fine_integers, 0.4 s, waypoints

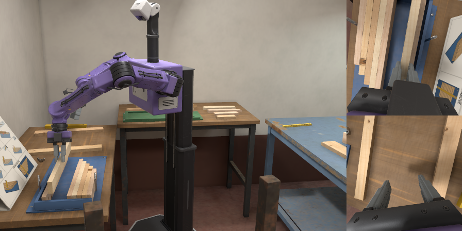R 399 -377 952, 35 16 -92, 11 -99 -13, 66. L 594 212 938, 12 30 -95, 94 -35 1, 17. Base. Camera 815 1661 1530, -45 -85 -27, -88 47 1
39871,-37747,95203,-29378,-1193,-5394,6637,59390,21213,93832,-24088,-16726,-4033,1738,0,0,0

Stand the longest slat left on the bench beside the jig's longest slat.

35467,-48080,88855,-31088,3989,-5733,6637,59440,21183,93959,-24073,-16730,-4013,939,3,-1,4
